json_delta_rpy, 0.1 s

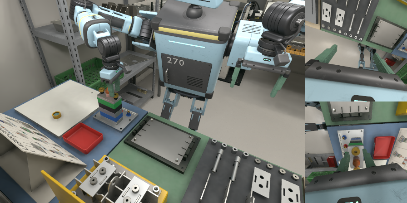R 411 -228 191, -1 0 -100, 100 8 -1, 39. L 371 290 342, 0 0 -100, 0 -100 0, 110. Base. Camera 950 191 648, -73 -31 -61, -42 91 3

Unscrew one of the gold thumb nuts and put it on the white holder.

{"right": {"position": {"x": 0.2, "y": -0.6, "z": -5.6}}}
